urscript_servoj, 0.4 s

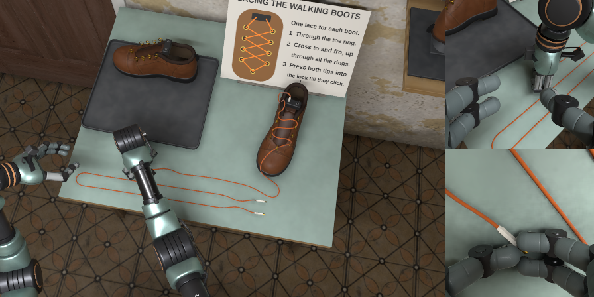R joints 68 -19 39 -7 -108 -110, 662 -47 759, 0 0 -100, -58 81 1, 0, tips 0 -8 129, 12 6 130, -12 5 130. L joints 57 8 92 56 -107 64, 637 118 980, 39 -71 -59, -86 -50 4, 36, tips 0 27 146, 12 -26 147, -12 -26 146. Torso joints 465. Base. Camera 162 -220 2144, 36 -6 -93, -13 -99 1
servoj([1.1818, -0.3302, 0.6844, -0.1255, -1.8825, -1.9225]) # right
rq_move(255) # right
set_thumb([0.000, -0.008, 0.129]) # right
set_index([0.012, 0.006, 0.130]) # right
set_middle([-0.012, 0.005, 0.130]) # right
servoj([0.9908, 0.1349, 1.6042, 0.9743, -1.8691, 1.1172]) # left
rq_move(182) # left
set_thumb([0.000, 0.027, 0.146]) # left
set_index([0.012, -0.026, 0.147]) # left
set_middle([-0.012, -0.026, 0.146]) # left
set_torso([0.465])
set_base([0.000, 0.000, 0.0000])

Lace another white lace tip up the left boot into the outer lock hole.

servoj([1.1964, -0.3301, 0.6899, -0.1216, -1.9017, -1.9219]) # right
set_thumb([0.000, -0.005, 0.127]) # right
set_index([0.012, 0.003, 0.129]) # right
set_middle([-0.012, 0.003, 0.129]) # right
servoj([0.9903, 0.1351, 1.6047, 0.9749, -1.8682, 1.1172]) # left
set_base([0.000, 0.000, 0.0004])
